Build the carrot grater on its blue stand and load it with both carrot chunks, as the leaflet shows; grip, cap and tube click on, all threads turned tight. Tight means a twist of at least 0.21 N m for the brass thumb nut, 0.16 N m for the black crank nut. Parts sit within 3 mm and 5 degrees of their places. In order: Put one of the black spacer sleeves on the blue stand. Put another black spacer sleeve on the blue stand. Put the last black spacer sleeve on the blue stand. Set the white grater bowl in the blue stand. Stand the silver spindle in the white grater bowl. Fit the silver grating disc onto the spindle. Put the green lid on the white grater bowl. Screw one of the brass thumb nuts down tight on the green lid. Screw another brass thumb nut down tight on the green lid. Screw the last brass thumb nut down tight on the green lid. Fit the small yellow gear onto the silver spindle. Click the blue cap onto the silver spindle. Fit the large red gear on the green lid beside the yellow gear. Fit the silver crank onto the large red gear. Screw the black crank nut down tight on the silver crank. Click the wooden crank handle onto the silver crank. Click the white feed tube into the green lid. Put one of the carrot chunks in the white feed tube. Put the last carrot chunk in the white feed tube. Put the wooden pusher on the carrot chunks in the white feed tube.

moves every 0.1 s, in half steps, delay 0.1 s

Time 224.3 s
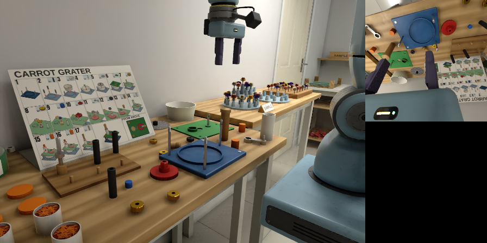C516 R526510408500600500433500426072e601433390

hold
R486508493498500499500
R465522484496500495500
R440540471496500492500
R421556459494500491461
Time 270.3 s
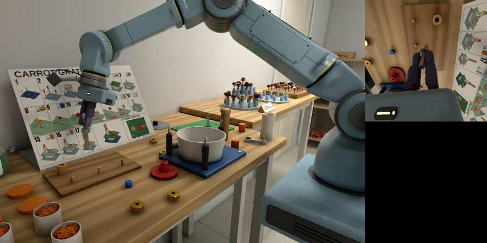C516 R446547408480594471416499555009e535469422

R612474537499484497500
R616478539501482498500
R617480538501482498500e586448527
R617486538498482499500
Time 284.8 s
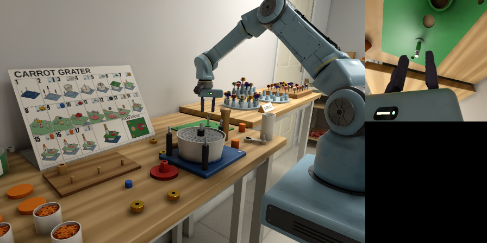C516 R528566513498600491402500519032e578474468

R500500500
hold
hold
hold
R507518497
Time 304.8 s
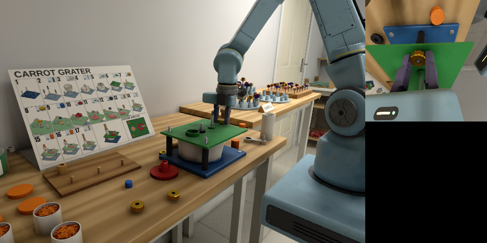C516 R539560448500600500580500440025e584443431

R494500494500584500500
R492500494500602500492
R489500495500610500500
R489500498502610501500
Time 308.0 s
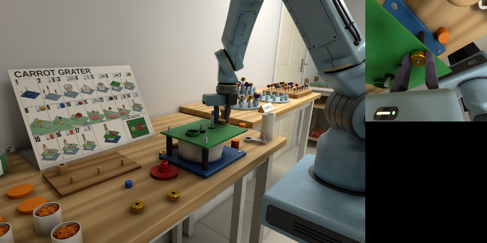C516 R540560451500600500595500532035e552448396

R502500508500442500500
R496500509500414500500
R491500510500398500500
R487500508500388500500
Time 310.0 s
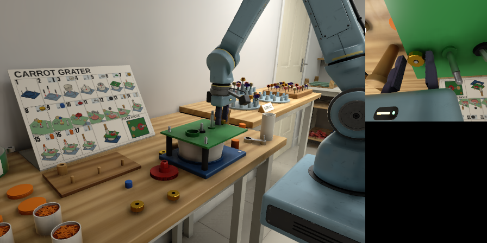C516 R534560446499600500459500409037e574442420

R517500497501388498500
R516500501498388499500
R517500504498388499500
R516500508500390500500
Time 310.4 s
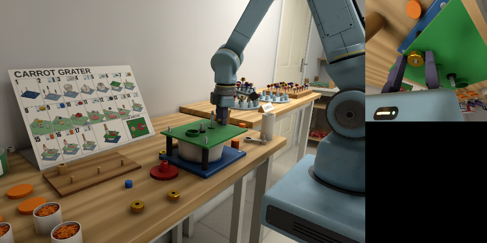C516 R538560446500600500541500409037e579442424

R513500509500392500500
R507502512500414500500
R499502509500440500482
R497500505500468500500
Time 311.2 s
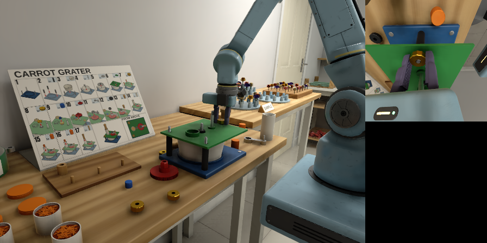C516 R539560448500600500578500438025e582442428

R492500494500604500492
R489500495500612500500
R489498498502612501500
R488498499502612501500
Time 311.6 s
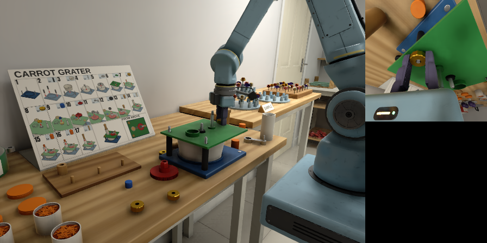C516 R536560446500600500509500400025e577442423

R489498502502614501500
R489498505502614501500
R491498506502614501500
R493498507502610501500
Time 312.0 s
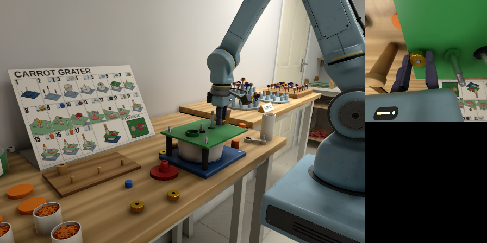C516 R534560447500600500431500428025e572442419

R494498508500612500500
R496498509500614500500
R498498511500612500500
R501498510499614502500
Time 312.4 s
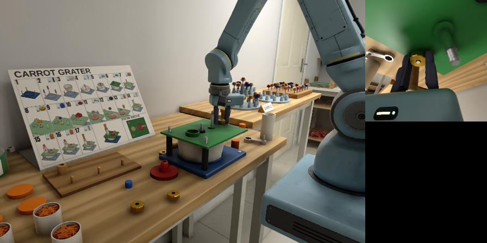C516 R533560450500600500400500504025e567443415

R502498511499614502500
R506498509501612503500
R507498507501612503500
R508498506499612502500
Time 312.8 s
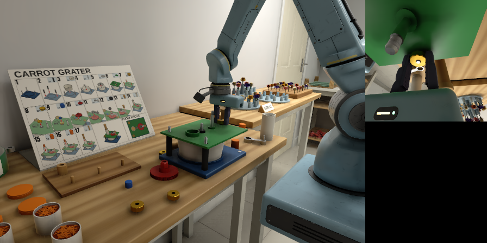C516 R535561452500600500437500578025e562444411

R509498504499614502500
R511498502499612502500
R510498499499612502500
R509498497502614501500
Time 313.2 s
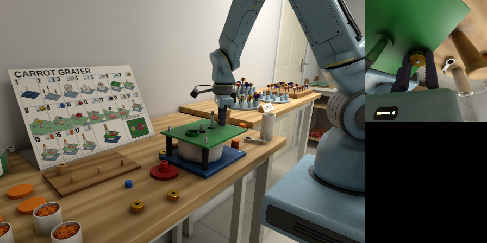C516 R537561453500600500518500598025e558446405

R508498496502612501500
R507498493501612503500e480508469
R506498492501608503500e478510468
R504496493499588502500e480510469
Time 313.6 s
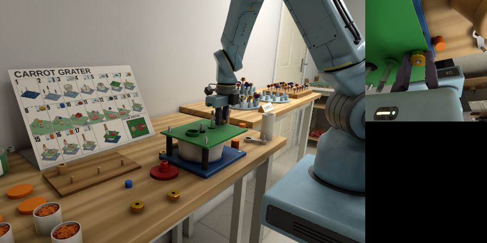C516 R539561451500600500584500553025e552448398

R502496494500562500500e479512471
R499496497500532500500
hold
hold
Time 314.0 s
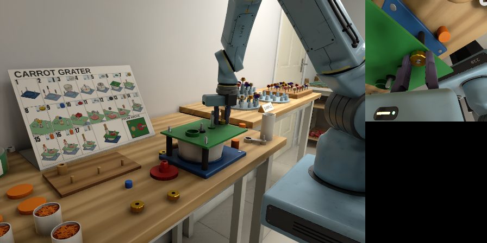C516 R540561450500600500596500526025e549450394

R501496503500500500512
R502496504500494500500
R501498506500468500500
R502502508500440500500
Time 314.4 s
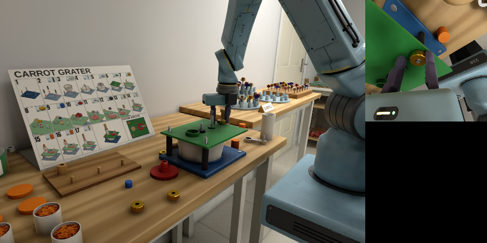C516 R540560451500600500594500535037e550449395

R498502511500414500500
R492500512500398500500
R489500509500390500500
R486500507501388498500
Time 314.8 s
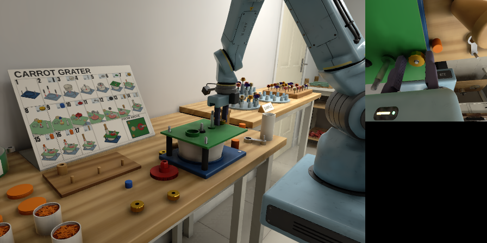C516 R538560453499600500546500589037e556446403

R483500503501388498500
R483500500500386500500
R485500497500388500500
R486500493500388500500
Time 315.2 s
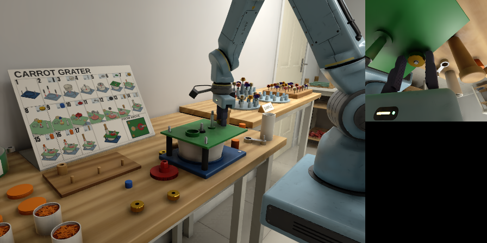C516 R535560454499600501463499593037e561445409

R488500489501386498500
R491500489501388498500
R493500486499388497500
R496500485498388499500
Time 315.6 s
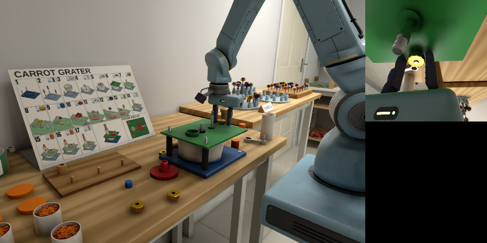C516 R533560451500600500406500533037e565444413

R498500484500388500500
R503500485500390500500
R506500484501388498500
R509500487501388498500
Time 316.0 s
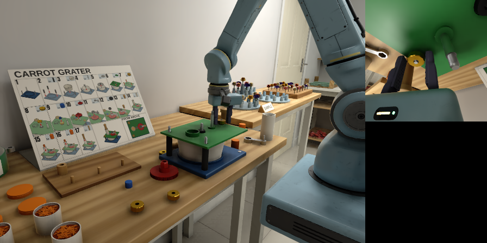C516 R533560448500600500413500450037e569443417

R511500488500388500500
R514500490500386500500
R516500494500390500500
R514500497500392500500
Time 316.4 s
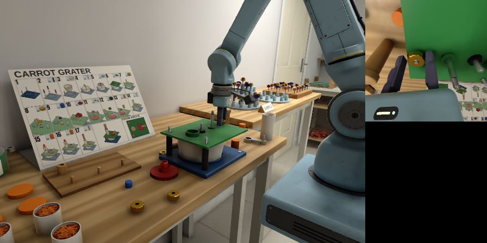C516 R536560445499600500480500402037e575442421

R511500502500414500500
R508500506501440498482
R504500505501470498500
R499500504500496500500
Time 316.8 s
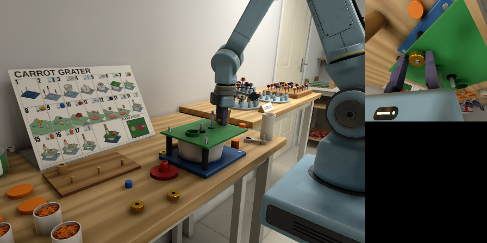C516 R537560447500600501528501404026e578442423

R496502499499528502500
R493502500500560500500
R490502501500588500500
R489500502499610502492
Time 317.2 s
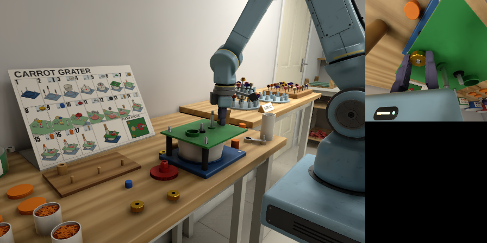C516 R536560447500600501489501401025e575442421

R488500504499618502500
R488500507499618502500
R492500509499618502500
R492500512499618502500
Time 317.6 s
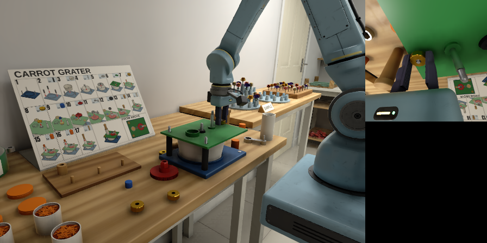C516 R534560448500600500416500446025e570442417

R497500512499616502500
R498500513499616502500
R501500513499616502500
R504500512501616503500
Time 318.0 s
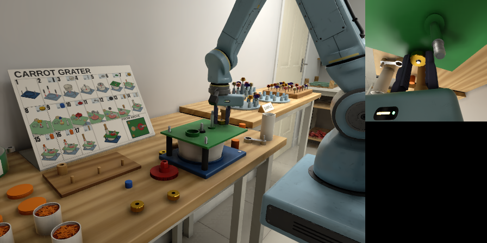C516 R533560451500600500405500531025e565444413

R507500512502616501500
R508500510502616501500
R510500507501616503500
R511500505501616503500
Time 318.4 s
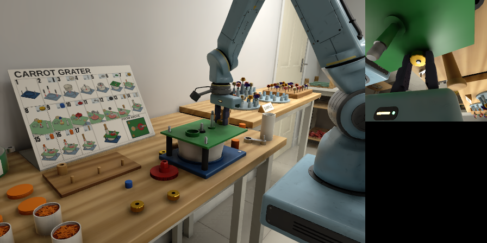C516 R535561453500600500464500593025e560445408

R511500502500616500500
R513500499500618500500
R511500495502616501500
R509500494502618501500
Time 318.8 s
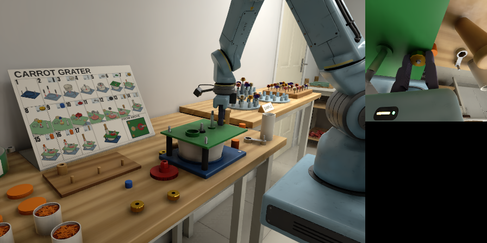C516 R538561452500600500549500587025e555447402

R508500491499616502500e475512466
R507500490499616502500e472514462
R503500488502618501500e465520455
R501498488502614501500e459528450
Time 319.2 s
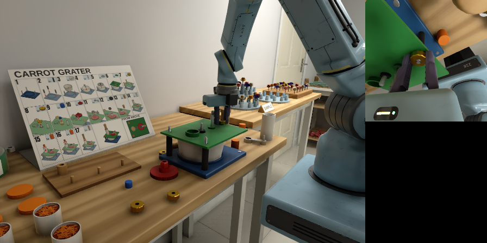C516 R540561450500600500598500518025e548450393

R499498490499588502500e446540447
R498498492499564502500e435556442
R498498496500536500500
hold
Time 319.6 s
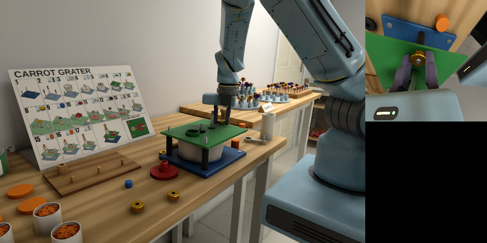C516 R540561449500600500596500471026e537459383

hold
R497500501499502502513e495504497
Re492508494
hold
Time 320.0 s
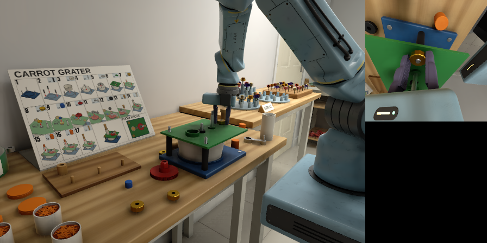C516 R540561449500600500595500469038e536460382

R497500501
hold
hold
R498476499e497506476
R497450498500496500500e497510457
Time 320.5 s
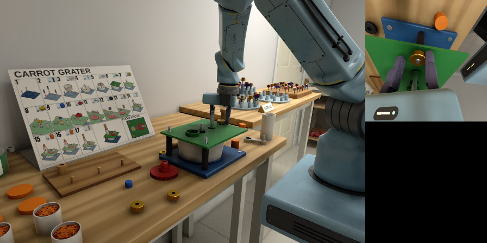C516 R540559449500600500595500468039e535461380

R491436496500492500500e500508454
R482438498500488500500e499510458
R467450495500478500500e491518463
R450460488500468500500e485526466
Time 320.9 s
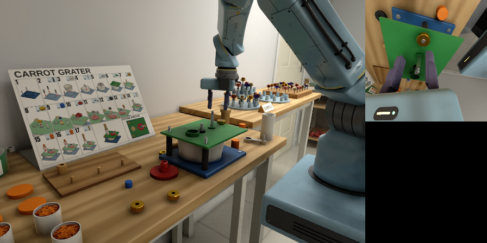C516 R535546448499600501597501477039e535464370

R423472482499450497500e475538462
R398482472501432498504e485528468
R390500459501422498500e502506475
R397512450500416500500e511494483
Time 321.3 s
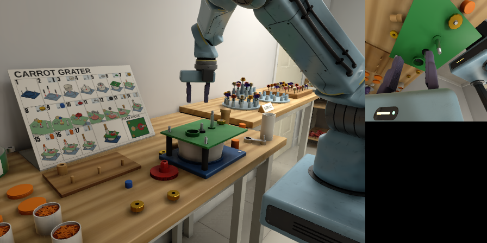C516 R515542442500600501597500523043e532469363

R404526435500408500500
R414538423500404500500
R434544412500406500500
R451548404500410500500
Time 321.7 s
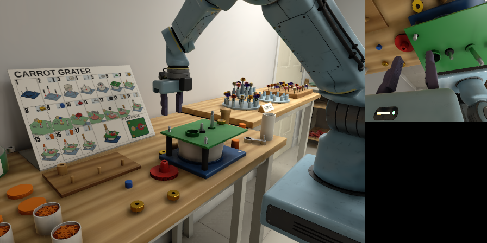C516 R497550426500600500559500581043e535468358

R468552394500410500500
R483552392500416500500
R498552392500422500500
R508552392500426500500
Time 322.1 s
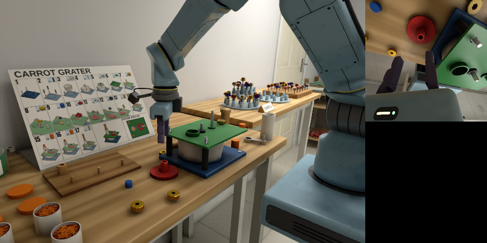C516 R492561402500600500498500600043e541467350

R518550401500436500500
R521548408500442500500
R519536433500458500500
R513526456500474500500
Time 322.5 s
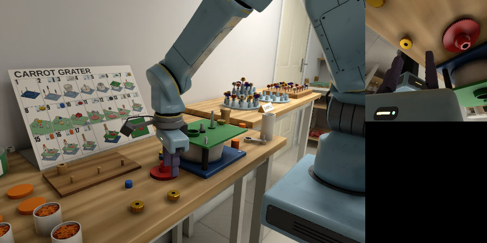C516 R496571383499600501457499590043e546466344

R507514478498488499500
hold
hold
hold
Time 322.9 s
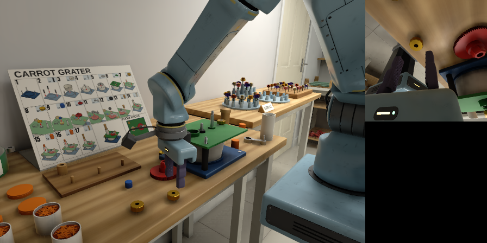C516 R497573380500600500452500588043e546466343

R496498499500486500500
R492502497500474500500
R496526495501476498500
R500552493501484498500
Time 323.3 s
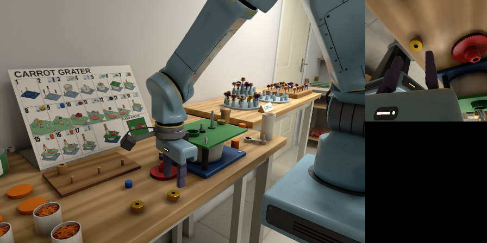C516 R496575380500600500441500580043e545467345

R502554494
R502538497
R504518498
hold
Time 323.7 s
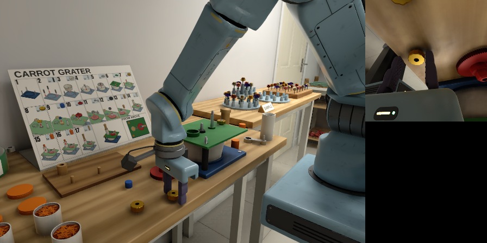C516 R496583379500600500438500578043e540471344

hold
R500500500500500500476
hold
hold
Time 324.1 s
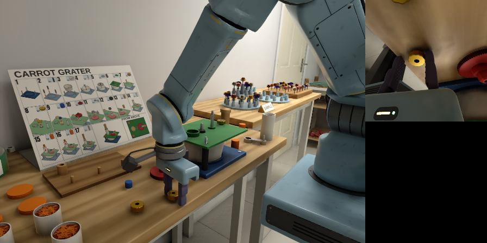C516 R496584379500600500438500578031e540471344

hold
hold
hold
hold
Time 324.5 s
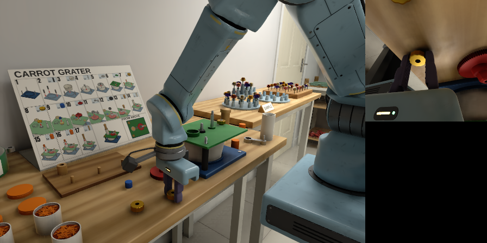C516 R496584379500600500438500578027e540471344

R500498500500500500490
hold
hold
hold
hold
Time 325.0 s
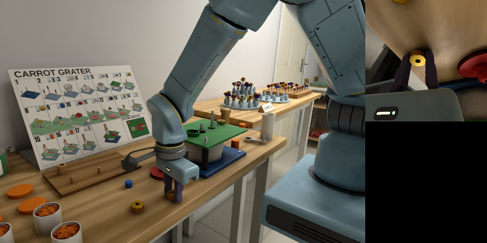C516 R496583379500600500438500578026e540471344

hold
R506476506500488500500
R515448517500470500500
R529422536500440500500
R541406554500412500500
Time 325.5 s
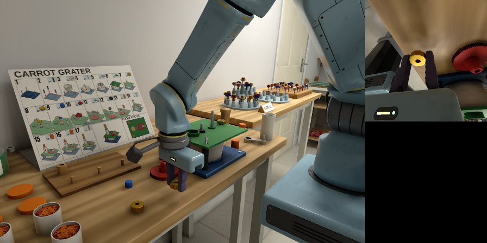C516 R500573383500600500421500561026e546462351

R548402564500398500500
R552408566501394498500
R550426565501396498500
R548448561501400498500
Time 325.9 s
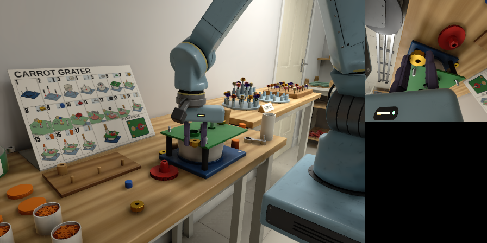C516 R510554397499600500401499488026e563444372

R536488546501424498500
R523518530501446498500e496498524
R510520514501474498500
hold
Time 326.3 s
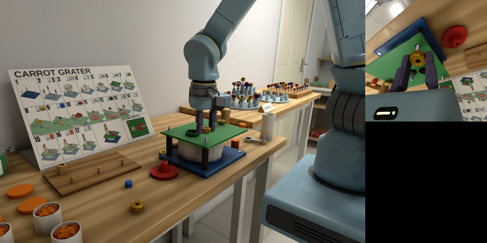C516 R516554404500600500414500448026e565442379

R502500501
R500500500500500500500
R500502500
R500506500
R500512500
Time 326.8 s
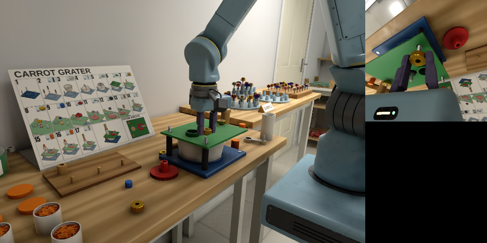C516 R516555404500600500414500448026e564442379

R500514500
R500512500
hold
hold
